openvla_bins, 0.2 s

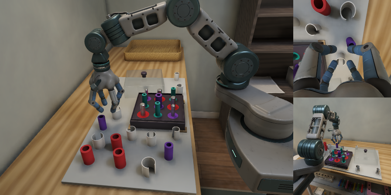R -154 32 791, 4 85 52, -62 -39 68, 47, tips 0 -33 157, 33 0 158, 0 33 158, -33 0 157. Base. Camera 552, -4 -85 -52

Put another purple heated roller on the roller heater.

110 141 125 128 128 128 74 128 128 128 128 128 128 128 128 128 128 128 128 128 128 128
